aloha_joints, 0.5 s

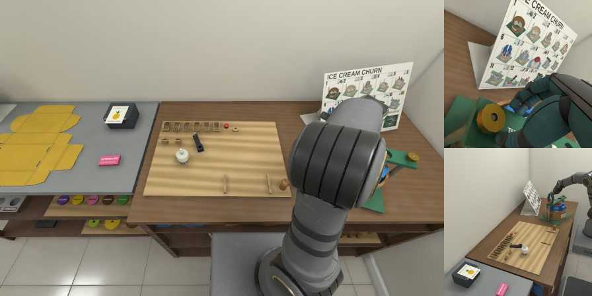R joints -38 17 -76 114 26 27 -11, 447 -233 1048, 0 0 -100, 77 -64 0, 33, tips 13 16 105, 20 62 105, 5 62 105. Torso joints 577. Base. Head 0 52. Camera 14 158 1543, 62 0 -79, 0 -100 0
[-0.665, 0.292, -1.322, 1.983, 0.448, 0.469, -0.191, 0.41, 0.013, 0.016, 0.105, 0.020, 0.062, 0.105, 0.005, 0.062, 0.105, 0.577, 0.000, 0.000, 0.000, -0.001, 0.909]

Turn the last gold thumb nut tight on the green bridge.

[-1.160, 0.245, -1.748, 2.126, 0.322, 0.431, -0.064, 0.41, 0.014, 0.017, 0.105, 0.020, 0.063, 0.105, 0.005, 0.063, 0.105, 0.578, 0.000, 0.000, 0.000, -0.003, 0.908]
